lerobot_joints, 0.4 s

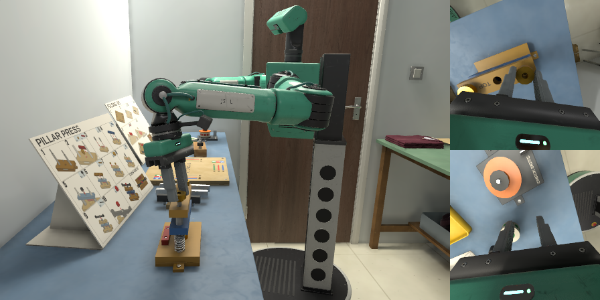R joints 85 64 -87 112 -92 90 140, 526 -336 120, -1 0 -100, -100 4 1, 40. L joints 98 106 -91 76 78 -104 134, 251 854 161, -20 5 -98, 25 97 0, 31. Torso joints 625. Base. Camera 6 1505 431, 21 -95 -24, -98 -22 2
{"right_j1.pos": 85.3, "right_j2.pos": 63.8, "right_j3.pos": -86.8, "right_j4.pos": 111.9, "right_j5.pos": -91.6, "right_j6.pos": 90.1, "right_j7.pos": 140.3, "right_grip.pos": 37, "left_j1.pos": 97.9, "left_j2.pos": 105.8, "left_j3.pos": -91.4, "left_j4.pos": 75.9, "left_j5.pos": 77.9, "left_j6.pos": -103.8, "left_j7.pos": 133.8, "left_grip.pos": 28, "t1.pos": 625.5, "forward.pos": 0.0, "left.pos": 0.0, "turn_left.pos": 0.0}

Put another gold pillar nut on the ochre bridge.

{"right_j1.pos": 85.3, "right_j2.pos": 63.7, "right_j3.pos": -86.8, "right_j4.pos": 111.8, "right_j5.pos": -91.6, "right_j6.pos": 90.1, "right_j7.pos": 140.3, "right_grip.pos": 37, "left_j1.pos": 97.7, "left_j2.pos": 105.7, "left_j3.pos": -92.0, "left_j4.pos": 75.8, "left_j5.pos": 78.1, "left_j6.pos": -103.1, "left_j7.pos": 134.0, "left_grip.pos": 0, "t1.pos": 625.5, "forward.pos": 0.0, "left.pos": -0.1, "turn_left.pos": 0.0}
